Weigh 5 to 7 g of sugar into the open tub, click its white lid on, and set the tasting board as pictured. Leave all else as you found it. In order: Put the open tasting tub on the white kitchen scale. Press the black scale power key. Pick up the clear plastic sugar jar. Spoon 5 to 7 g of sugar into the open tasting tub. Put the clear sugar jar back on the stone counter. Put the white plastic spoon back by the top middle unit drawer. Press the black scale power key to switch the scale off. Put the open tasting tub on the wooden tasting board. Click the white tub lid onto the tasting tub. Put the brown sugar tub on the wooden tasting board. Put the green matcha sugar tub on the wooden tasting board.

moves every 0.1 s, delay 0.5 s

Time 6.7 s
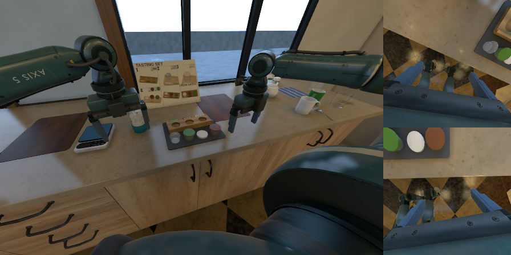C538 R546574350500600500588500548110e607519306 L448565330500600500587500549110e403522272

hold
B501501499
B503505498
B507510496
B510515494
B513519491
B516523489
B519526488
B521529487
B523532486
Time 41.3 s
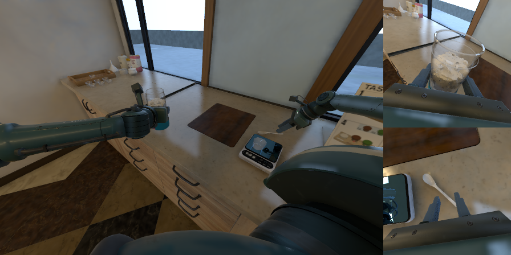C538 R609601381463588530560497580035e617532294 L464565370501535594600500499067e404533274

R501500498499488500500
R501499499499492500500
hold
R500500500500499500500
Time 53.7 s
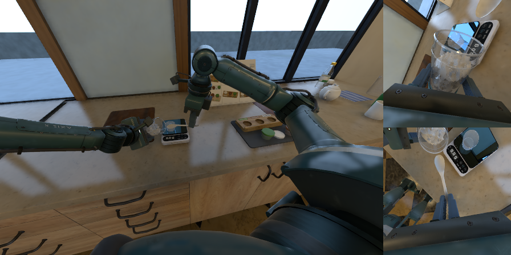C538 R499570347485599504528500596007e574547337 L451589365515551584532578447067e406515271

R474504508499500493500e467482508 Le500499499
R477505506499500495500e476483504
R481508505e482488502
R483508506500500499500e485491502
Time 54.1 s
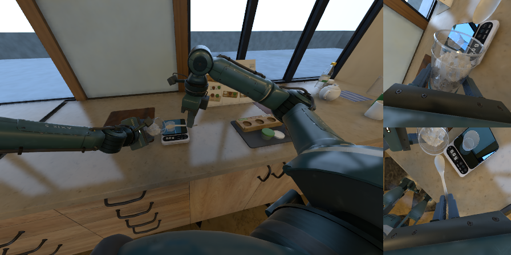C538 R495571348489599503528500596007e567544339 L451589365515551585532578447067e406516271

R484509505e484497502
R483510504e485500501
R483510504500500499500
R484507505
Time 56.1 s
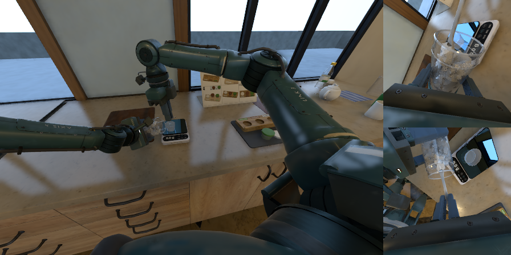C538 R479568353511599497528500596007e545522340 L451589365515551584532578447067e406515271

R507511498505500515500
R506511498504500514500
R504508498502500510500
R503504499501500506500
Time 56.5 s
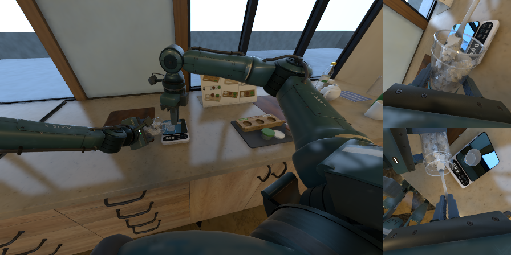C538 R483572351490599503529500596007e561527340 L451589365515551584532578447067e406515271

R501502499501500503500
hold
hold
R500500500
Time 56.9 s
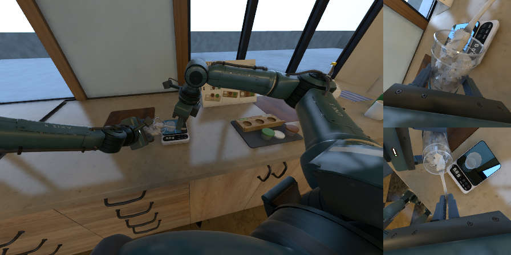C538 R487577351466594510528500596007e579535335 L451589365515551584532578447067e406515271

hold
hold
R502500499
R505500498
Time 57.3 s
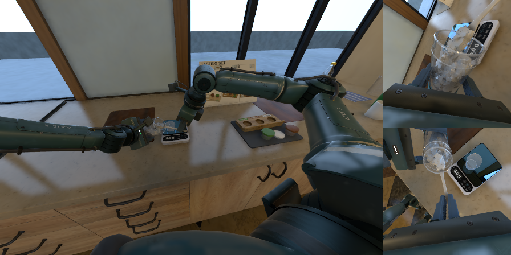C538 R487578350463592511529500596007e581536334 L451589365515551584532578447067e406515271

R510500497
R514500497
R516500497 L498499499
R516501499 L496499498
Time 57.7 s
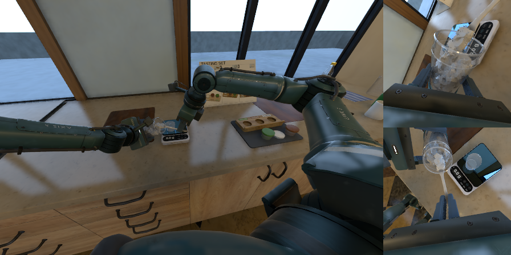C538 R487578350463592511529500596007e581536334 L451589365515551584532578447067e406515271

R512503506 L494499496
R507505514 L491499495
R501506521 L487499495
R497507526500500499500 L485499494500501501500
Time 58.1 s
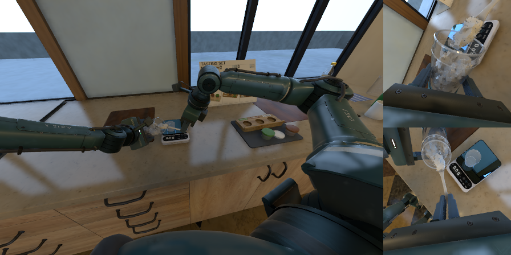C538 R491578349463592511529500596007e585536332 L451589365515551584532578447067e406515271

R496508528 L485499493
R495509528500500499500 L485498493
R495508528 L486498493
R495508528e486499507 L487499494
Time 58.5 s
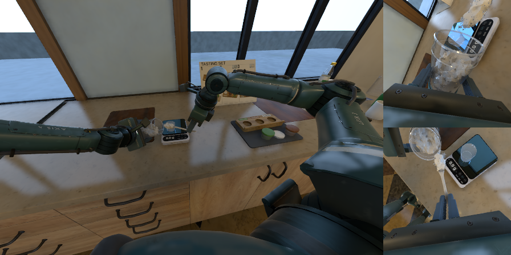C538 R496580353463592511529500596007e588538330 L447589363514551585532578447067e402516268

R496508525 L490499496
R497508521 L494499497
R499509512501500499500
R499508504501500497500
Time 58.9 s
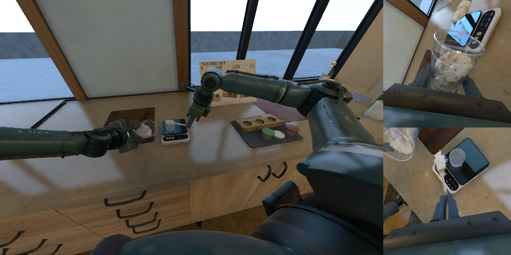C538 R494583364464593511528500596007e584539332 L441589361515552584531578446067e398516265

R500502501503500494500
R500495500504500491500
R499492500505500489500
R499493500505501488500
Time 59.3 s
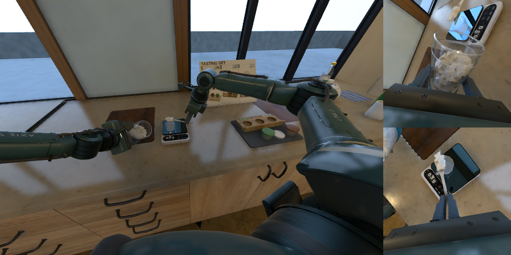C538 R493587376464593511528500596007e578539335 L437588359515552584531578446067e395515262

R499493499505501488500
R499492499506500488500
R499492499506500488500
R498492499505500489500
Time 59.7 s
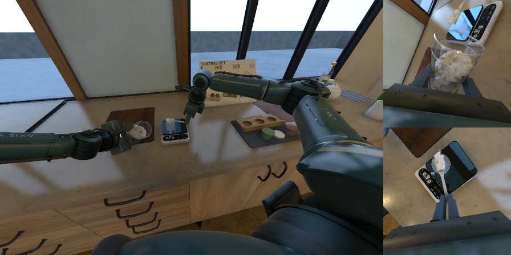C538 R492587376474595515528493596007e573537337 L437588359515552584531578446067e395515262

R498493499505500489500
R498494499505500489500
R497494498505500488500
R497494498505500488500
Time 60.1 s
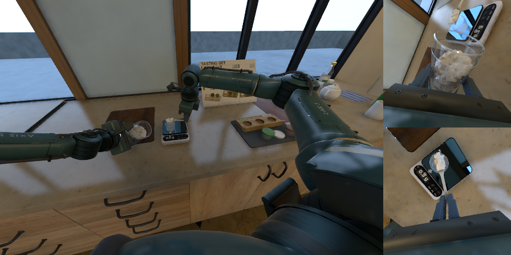C538 R492585376490597522526482595007e568534339 L437588359515552584531578446067e395516262

R496493498506500489500e479489501
R496494498505500489500
R496494498505500488500
R496495498505500488500
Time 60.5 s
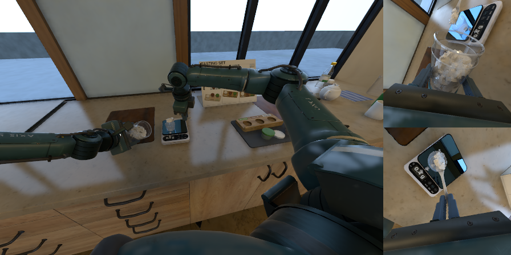C538 R491582376506595529522470593007e560531340 L437588359515552584531578446067e395516262

R496495498505500489500
R496496498505500490500e480491497
R497497498504500493500e484490497
R498497499502500496500e490491497
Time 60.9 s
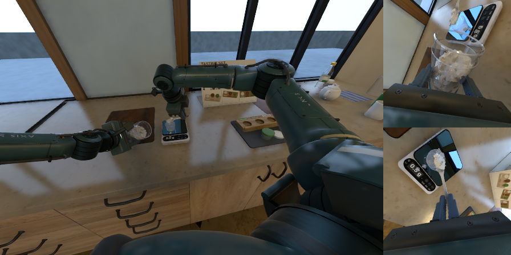C538 R489580375525590537514459590007e547527341 L437589359515552584531578446067e395516262

R500499500501500498500
R500500500
hold
hold
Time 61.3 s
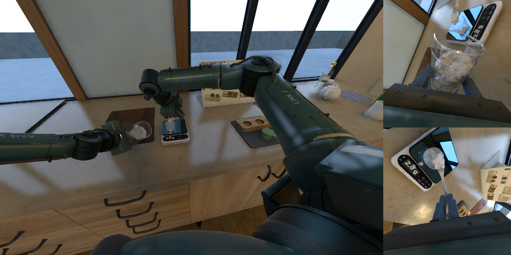C538 R488578374538582543507451587007e540524340 L437589359515552584531578446067e395516262

hold
hold
hold
hold
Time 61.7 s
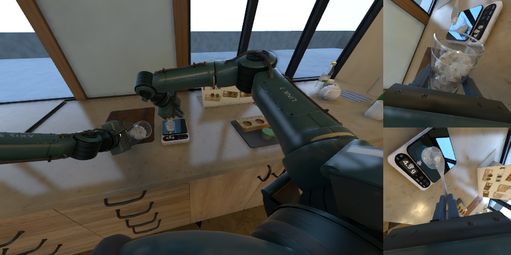C538 R487578374541580545505449586007e538522340 L437588359515552584531578446067e395516262

hold
R501499500499500502500
R502497500498500504500
R504496501496500508500
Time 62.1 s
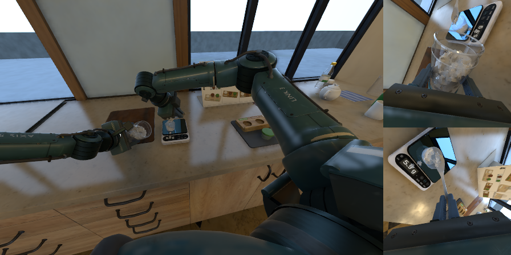C538 R487578374541580545505449586007e538522340 L437588359515552584531578446067e395516262

R505495501494500512500
R507494498494500513500 L502499501
R507493492495499513500 L505499502
R508493484496499510500 L509499503
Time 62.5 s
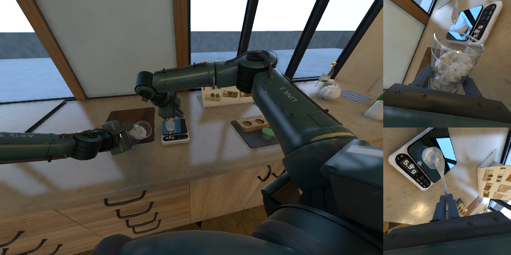C538 R487578374540580544506450586007e538522340 L437588359515552584531578446067e395516262

R509492476496498507500 L513498505
R509492472497497505500e524494495 L516498507
R509492471498497505500 L519499508e516498512
R510493470498498505500 L519499507e516498512
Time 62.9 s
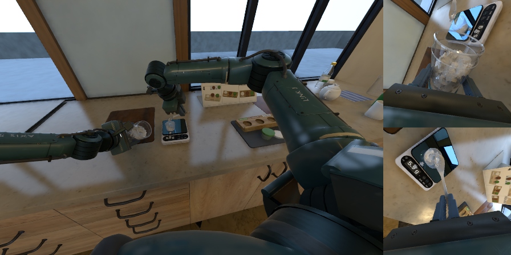C538 R490575374527589538513458590007e548522340 L437588359515552584531578446067e395516262

R509493470498498504500 L516498507e514499510
R505494473498497503500 L512498505e510500507
R501495478499497503500 L508499503e507501505
R493497486500498501500 Le503500502
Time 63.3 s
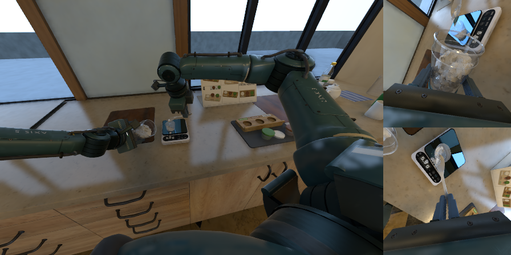C538 R493572365514593534515464592007e559521339 L443588362515552584531578446067e399516266

R485499495500498499500 L501499500
R478501502501498497500
R474502505503498496500
R476502506505497496500
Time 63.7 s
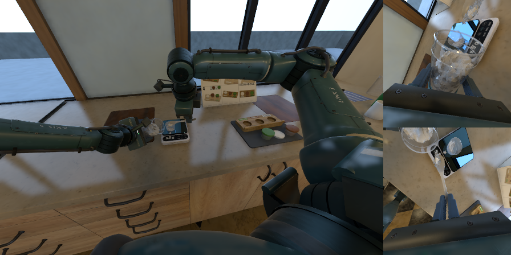C538 R497569352507594532514467593007e567520337 L450589365515552584531578446067e405515270

R480502506507496496500
R486501504509494495500
R491500502511493495500
R496499500513492495500
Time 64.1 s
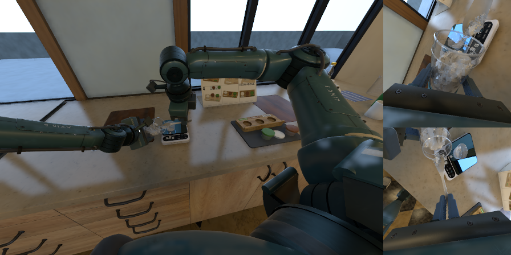C538 R489568349507594533510466594007e557519338 L451589365515552584531578446067e406515271

R499498500515491494500
R499498500515491494500
R499499499515491494500
R498499499515491494500e489489496
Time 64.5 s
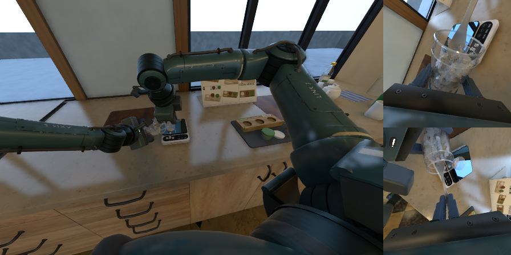C538 R482569351511590543502457590007e550518339 L451589365515552584531578446067e406515271

R499498500514491494500e488482492
R499499499514491493500
R499499499514491494500
R499499499514491494500
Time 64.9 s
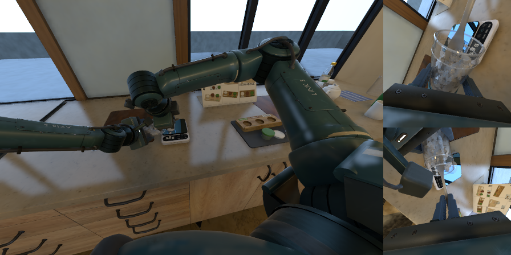C538 R481569352511576564484437576007e544515338 L451589365515552584531578446067e406515271

R499499499513492495500
R499500499510494496500
R500500499506496497500
hold
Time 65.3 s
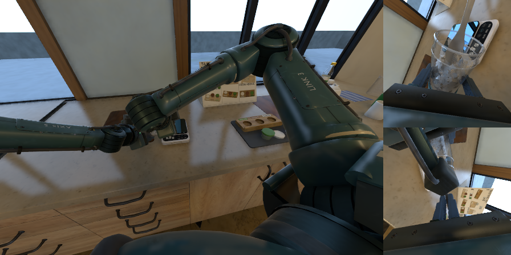C538 R480569352508561579470426560007e540510336 L451589365515552584531578446067e406515271

hold
hold
hold
hold
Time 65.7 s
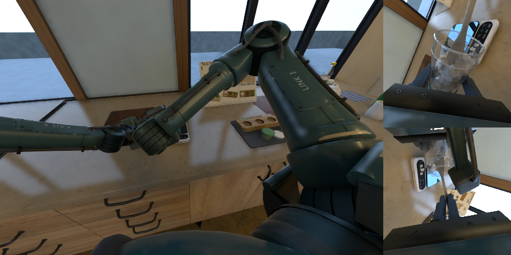C538 R480568352502544590458419541007e536509335 L451588365515552584531578446067e406515271

R502499499499501501500 L499499500
R506499499497502502500e507497500 L498499500
R512499498494504504500e515496500 L496499501
R516498496491506506500 L495499501
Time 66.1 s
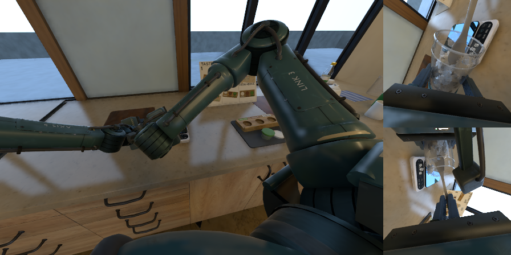C538 R480568351501543590456419539007e536509335 L451588365515552584531578446067e406515271

R521497494488507507500 L493499501
R523497494487508508500 L492498502501499500500
R525497495487508509500 L493497502501499499500
R526497496487507508500 L495496502500498497500
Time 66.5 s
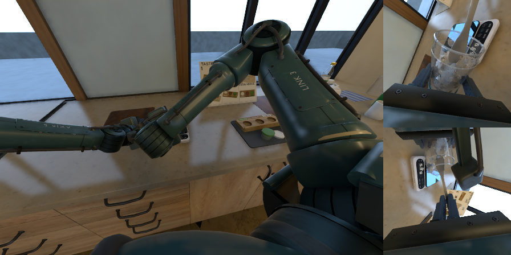C538 R481568351502545590458419541007e537509335 L450589365515552584531578446067e405515271

R530497499488504507500 L498494502500496494500
R534498505489501507500 L502492502501495492500
R539498512491496506500 L506490501502493489500
R544498516493492505500 L509488501502491486500e495507499
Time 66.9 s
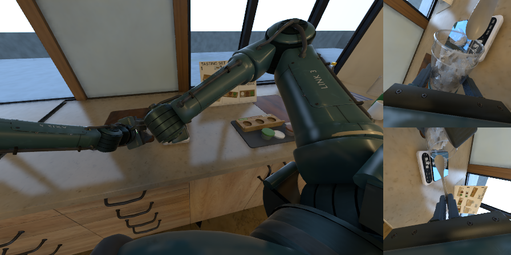C538 R491567349505561579474425560007e554509335 L447589366515551585532579447067e403516270

R546499518494490504500 L509487501501491485500e497506500
R547500520494489504500 L509487501501491485500e496508500
R546500521495489504500 L508488501502490485500e496510500
R545501520495489505500 L509487501502490485500e497510501
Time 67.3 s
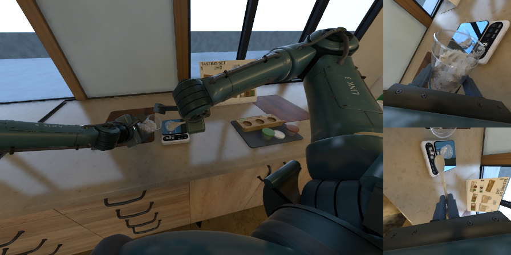C538 R502566349502573568484433573007e572513332 L446587367514550585541576449067e402517269

R545503520494488505500 L509487501501491485500e497511501
R545505520494488504500 L509487501502491485500e499510502
R544509520494488504500 L509488501502491484500e500509502
R543512520495488504500 L509487501502491484500
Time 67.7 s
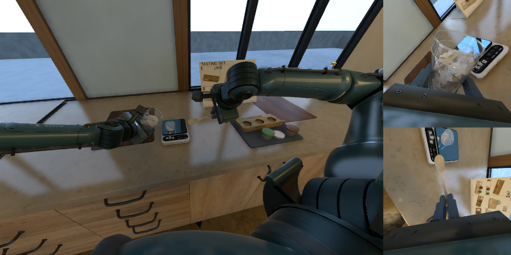C538 R521566356486579559478439576007e603530316 L450582368513545588563565457067e400521269

R542515520495488504500 L509488501501491485500
R542517519494488505500 L509488501501491485500
R542518519494488505500e499501502 L509487501502491485500
R541517519494488504500e496498510 L509487501502491485500
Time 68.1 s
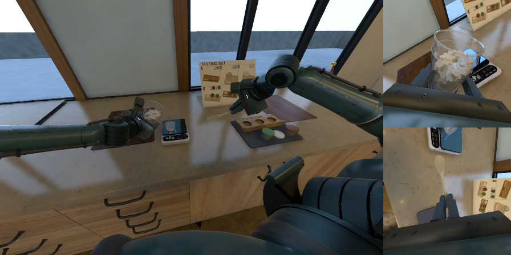C538 R541567365470582548470443577007e615546299 L454577368509541591582548470067e399525270

R539516518495489504500 L509488501501491486500
R536515516495490504500 L507489501501491487500
R527511512496492503500 L505491500501494490500
R516507508498495501500 L504494500501497494500
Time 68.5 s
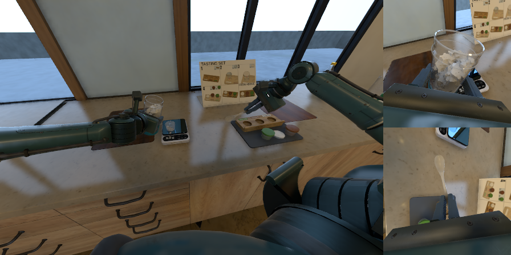C538 R562574376453582533459447575007e617550293 L458571369505537593596524485067e400531271

R507503503 L502497500501498497500
hold
R501500500500500500500
hold
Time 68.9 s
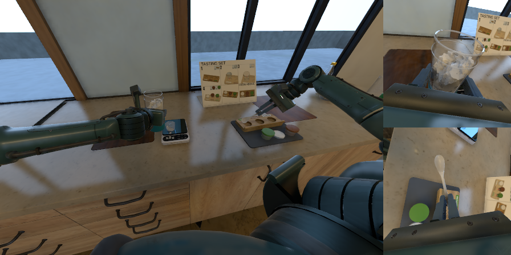C538 R577580383444581519452449571007e615547299 L461567369500535594600506497067e402533273

hold
hold
B500499504
B500496513
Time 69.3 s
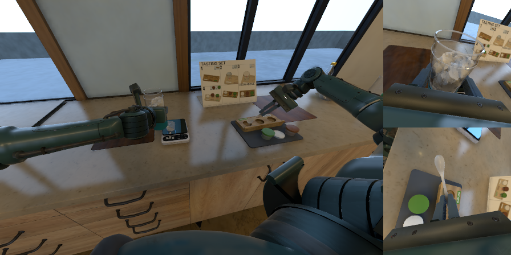C538 R581582385442580516449450570007e614544302 L462565369499534594600500501067e403535274

B499493524
B499491534
B499489544
B499486553
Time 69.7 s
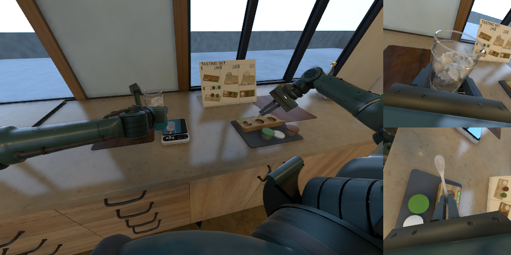C538 R581582385442580515449450570007e614544302 L462565369499534594600500501067e403534274

B499484560
B499482566
B499481571
B499480575
